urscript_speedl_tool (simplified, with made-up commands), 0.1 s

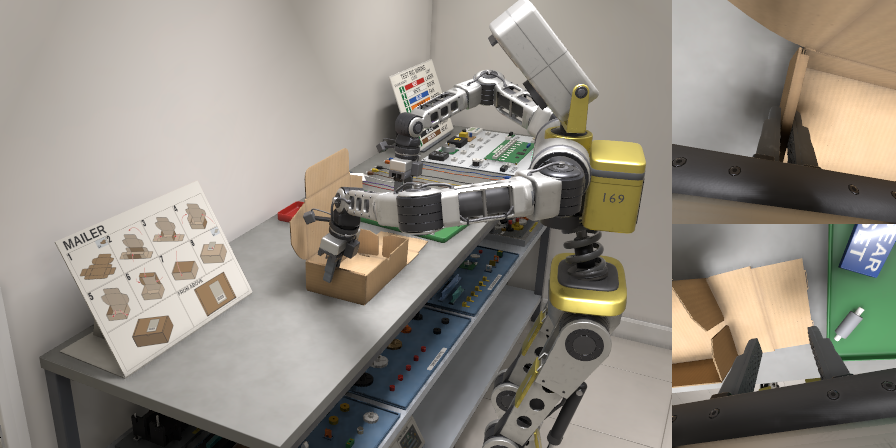R 182 720 1906, -7 100 -6, 47 9 88, 52. L -13 792 1589, -23 96 14, 48 -1 88, 9. Base. Camera 1699, 0 38 92, 100 0 0

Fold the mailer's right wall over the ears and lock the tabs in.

right: speedl(in_tool([0.010, 0.044, 0.222, -0.01, -0.05, -0.02]), a=5)
right: rq_move(135)
left: speedl(in_tool([0.000, 0.000, 0.000, 0.00, 0.00, 0.00]), a=5)
left: rq_move(255)
set_base([0.000, 0.000, 0.00])
